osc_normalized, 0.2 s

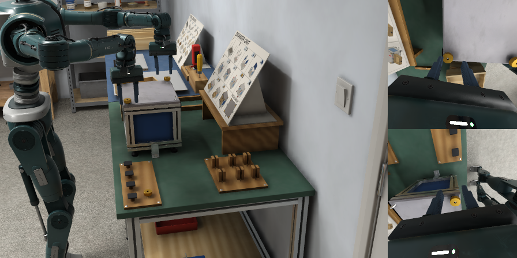R 379 -306 1061, 0 -1 -100, -100 -10 0, 44. L 543 -44 1080, 1 1 -100, -99 17 -1, 44. Base. Camera 318 -1897 1641, 17 90 -41, 98 -19 -2

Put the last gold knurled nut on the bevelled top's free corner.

[0.026, -0.271, -0.164, 0.002, 0.003, -0.219, 0.19, -0.115, -0.004, 0.007, 0.001, -0.005, 0.490, 0.21, 0.000, 0.000, 0.000]
